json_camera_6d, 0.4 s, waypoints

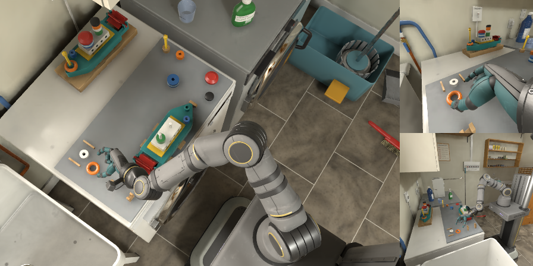R -298 92 1227, -77 25 58, -8 -95 31, 37, tips 13 5 104, 13 72 105, 6 37 62. Base. Camera 1264, 5 -31 -95
{"arm": {"position": [-0.298, 0.092, 1.227], "rotation": [-0.630, -0.192, -0.753, -0.079, -0.948, 0.308], "gripper": 0.037, "thumb": [0.013, 0.005, 0.104], "index": [0.013, 0.072, 0.105], "middle": [0.006, 0.037, 0.062]}, "base": [0.000, 0.000, 0.000]}

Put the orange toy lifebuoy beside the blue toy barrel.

{"arm": {"position": [-0.304, 0.099, 1.239], "rotation": [-0.628, -0.178, -0.758, -0.101, -0.947, 0.306], "gripper": 0.037, "thumb": [0.013, 0.005, 0.104], "index": [0.013, 0.073, 0.105], "middle": [0.006, 0.037, 0.062]}, "base": [0.000, 0.000, 0.000]}
